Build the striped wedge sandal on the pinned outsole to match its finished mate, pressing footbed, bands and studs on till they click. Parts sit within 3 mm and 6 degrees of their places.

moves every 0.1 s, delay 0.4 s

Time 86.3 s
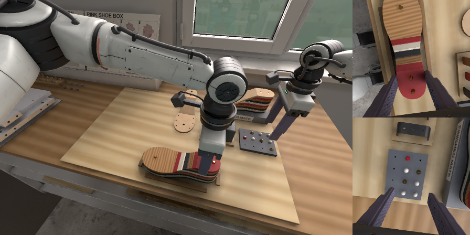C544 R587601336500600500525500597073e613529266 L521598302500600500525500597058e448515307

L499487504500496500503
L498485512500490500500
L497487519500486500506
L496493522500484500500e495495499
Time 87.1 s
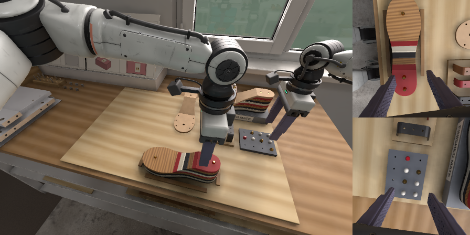C544 R587601336500600500525500597073e613529266 L521592307500600500512500599067e446512307

L496503524500482500503
L496504523500482500500
L496504523500482500503
L496504524500482500500
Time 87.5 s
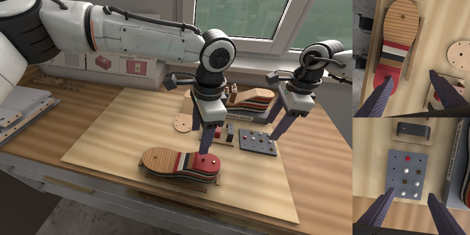C544 R587601336500600500525500597073e613529266 L518592318500600500482500598079e445512307

L495504524501482500503e503500500
L495505523501482500500
L496504523500482500503
L496505524500482500500
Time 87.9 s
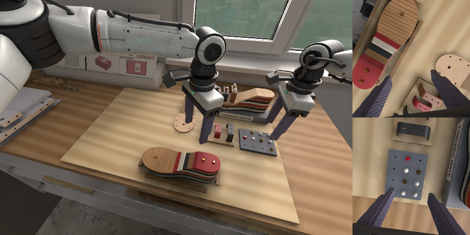C544 R587601336500600500525500597073e614529266 L517593327500600500459500591085e445514307

L496506524501482500503
L496506524501482500500
L496506524500482500503
L496507524500482500500
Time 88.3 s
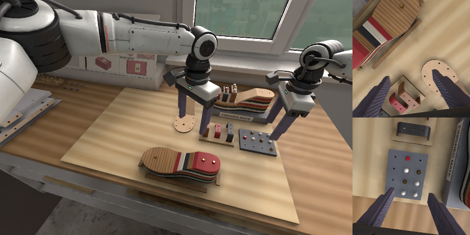C544 R587601336500600500525500597073e614529266 L514595339500600499433501574091e447516308

L496508523501482500503
L495509523501482500500
L496510522500484500500
L497513518500486500500e515511499
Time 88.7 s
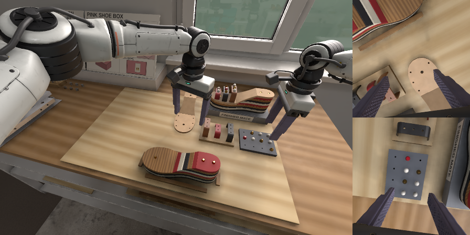C544 R587602336500600500525500597073e614529266 L513598348500600500417500556097e450519308

L499511512501491500500
L499505506
L500501501501499500503
L500500500500500500500
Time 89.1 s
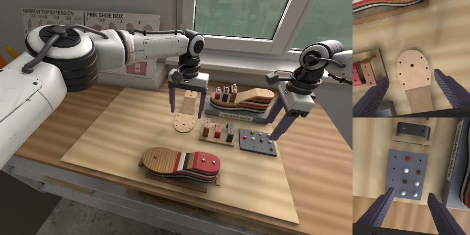C544 R587601336500600500525500597073e614529266 L511602358500600499405500532100e455525309

hold
hold
hold
hold
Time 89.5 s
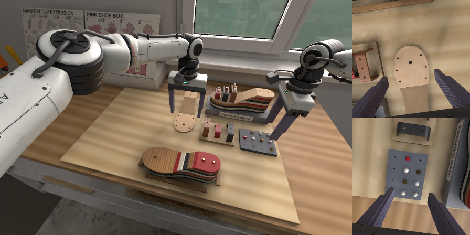C544 R587601336500600500525500597073e614529266 L511605361500600500403500524100e458527308

L499507500
L499514500
L499519500
L499520500
L500518499
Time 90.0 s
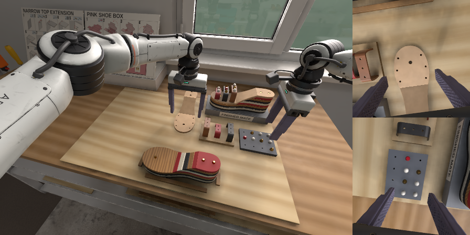C544 R587601336500600500525500597073e613529266 L511604361500600500403500524103e458527308

L500515499
L500508500
L500503500
hold
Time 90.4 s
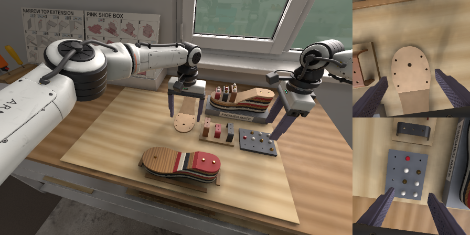C544 R587601336500600500525500597073e613529266 L510611361500600500403500524103e458531309

L500500500500500500460
L500500500500500500460
L500500500500500500460
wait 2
L500500500500500500490
L500499500500500500490
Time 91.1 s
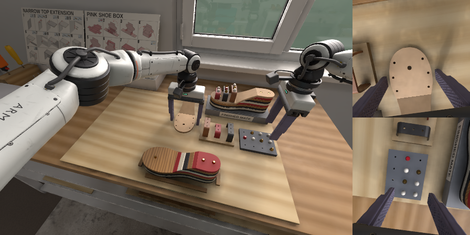C544 R587601336500600500525500597073e613529266 L510616361500600500403500524103e458533309

L500494500500500500490
L500488499500501500500
L497487492500507500500
L493489484500514500500e479482503
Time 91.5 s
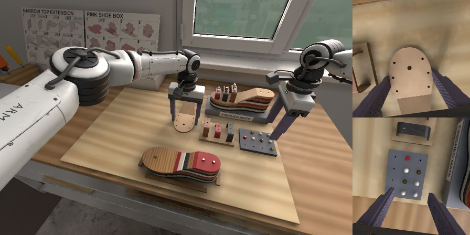C544 R587601336500600500525500597073e613529266 L510616361500600500403500524089e458533309

L492490480500518500500e476481502
L491491479500518500500e478485502
L492493480499518500500e480488500
L492493480499518500500
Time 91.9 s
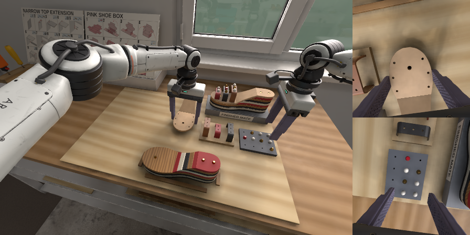C545 R587601336500600500525500597073e613529266 L509612358500600500405500531089e456530309

L492492479500518500500
L492492479500518500500
L492492480499518500500
L491493480499518501500
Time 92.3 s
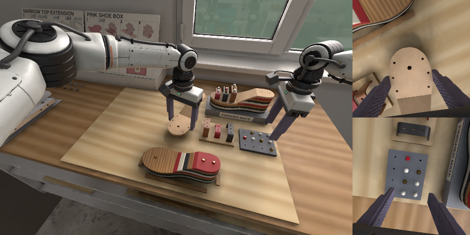C544 R587602336500600500525500597073e613529266 L506608350500600500417500556089e445523310

L491493480500518501500
L492493480500517500500
L492493479499517500500e486492496
L492493480499518500500e487492496
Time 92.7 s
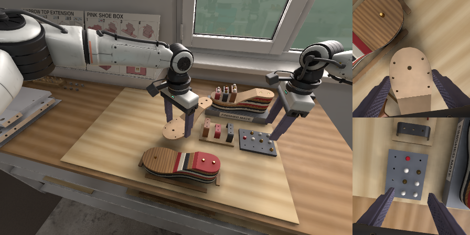C544 R587602336500600500525500597073e613529266 L502605341500600500435500576089e437520309

L492494480500518500500e487493496
L492494480500518500500
L491495479499518500500
L491496479499518500500
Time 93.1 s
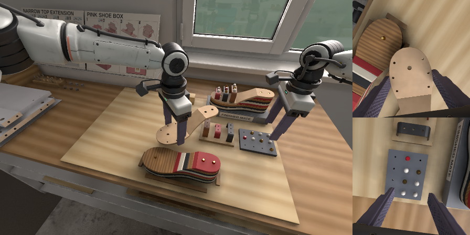C544 R587602336500600500525500597073e614529266 L499602333500600500455500589089e430516307

L492497480500518500500
L492497480500518500500
L492500480500517500500
L492504480499517500500
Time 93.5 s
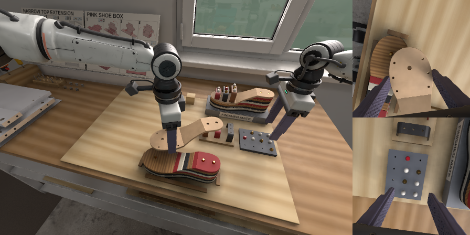C544 R587601336500600500525500597073e613529266 L495600324500600500481500598089e424514306

L494510484499514501500e495500499
L496513489500510501500
L498509494500505500500
hold
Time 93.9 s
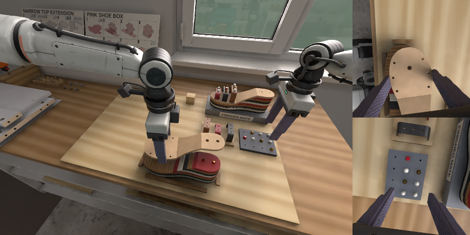C544 R587601336500600500525500597073e614529266 L491599314501600501512499599089e419514304

hold
L500500500
L500501500
L500503500
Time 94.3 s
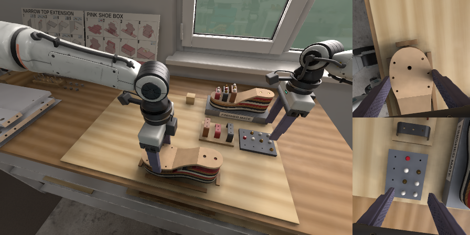C544 R587602336500600500525500597073e613529266 L490603310500600500524500597089e418515304

L499506501
L499506501
L500506500
L501505500
L500505500
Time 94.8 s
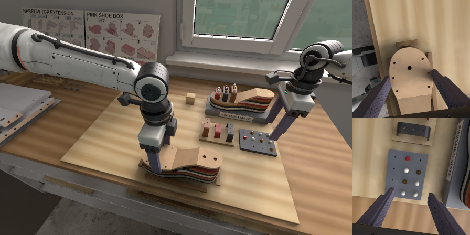C544 R587602336500600500525500597073e613529266 L490604310500600500524500597089e418515304

L500503500
hold
hold
hold
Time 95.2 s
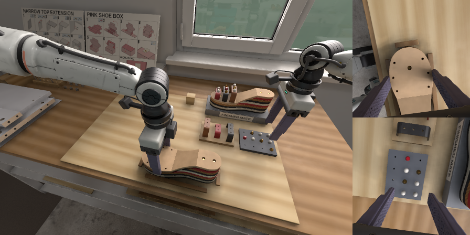C544 R587602336500600500525500597073e613529266 L490607310500600500524500597089e418517305

hold
L500501500500500500510
L500501500500500500509
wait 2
L502495499
L506487498
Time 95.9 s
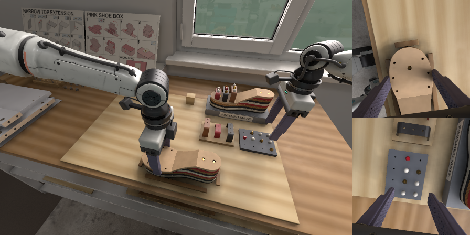C544 R587602336500600500525500597073e613529266 L489607310500600500524500597090e418517305

L512486497
L517494496
L515500496
L508501498
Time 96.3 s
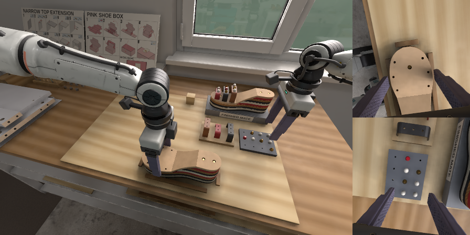C544 R587602336500600500525500597073e614529266 L490607310500600500524500597098e418517305

hold
hold
L500500500500500500460
L500500500500500500460
